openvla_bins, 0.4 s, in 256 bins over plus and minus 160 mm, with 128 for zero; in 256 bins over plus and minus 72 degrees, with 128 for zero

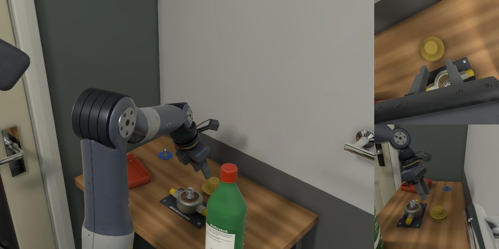R 44 135 1220, 32 70 64, 61 37 -70, 38. Camera 809, 1 -88 -48

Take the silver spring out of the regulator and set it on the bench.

92 149 97 143 145 113 89
